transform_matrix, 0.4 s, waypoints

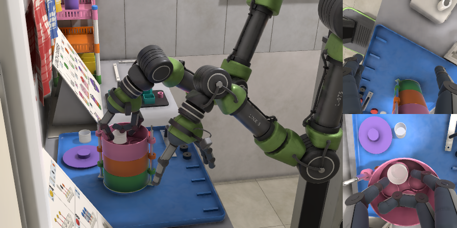R 576 15 148, 8 -20 -98, -99 -14 -5, 16, tips 0 -29 145, 12 29 147, -12 -22 98. L 440 199 136, 0 0 -100, 93 37 0, 126, tips 0 79 143, 12 -78 144, -12 -79 144. Base. Camera 660 1103 761, -18 -87 -45, -98 19 2
right matrix: 0.125 -0.989 0.075 0.576 -0.971 -0.138 -0.196 0.015 0.204 -0.049 -0.978 0.148; gripper: 0.016; thumb: 0.000 -0.029 0.145; index: 0.012 0.029 0.147; middle: -0.012 -0.022 0.098
left matrix: -0.373 0.928 0.000 0.440 0.928 0.373 -0.001 0.199 -0.001 -0.001 -1.000 0.136; gripper: 0.126; thumb: 0.000 0.079 0.143; index: 0.012 -0.078 0.144; middle: -0.012 -0.079 0.144
base: 0.000 0.000 0.000

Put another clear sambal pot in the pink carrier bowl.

right matrix: 0.090 -0.994 0.066 0.584 -0.979 -0.100 -0.178 -0.004 0.183 -0.049 -0.982 0.206
left matrix: -0.373 0.928 0.000 0.440 0.928 0.373 -0.001 0.199 -0.001 0.000 -1.000 0.136; thumb: 0.000 0.080 0.143; index: 0.012 -0.079 0.144
